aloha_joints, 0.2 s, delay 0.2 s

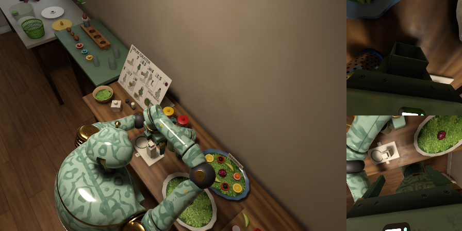R joints 134 3 -82 98 -96 116 -120, 343 59 312, 0 0 -100, 0 -100 0, 110. L joints 77 14 -69 86 112 -134 28, 523 57 26, -2 7 -100, -100 -6 1, 56. Torso joints 236. Base. Camera 55 -421 1275, 37 47 -80, 82 -57 5
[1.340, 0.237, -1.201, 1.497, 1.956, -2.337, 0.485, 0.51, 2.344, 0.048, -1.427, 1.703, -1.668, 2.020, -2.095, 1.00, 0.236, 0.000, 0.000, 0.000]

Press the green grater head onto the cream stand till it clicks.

[1.353, 0.236, -1.206, 1.498, 1.972, -2.341, 0.494, 0.37, 2.321, 0.065, -1.423, 1.722, -1.666, 2.006, -2.068, 1.00, 0.236, 0.000, 0.000, 0.000]
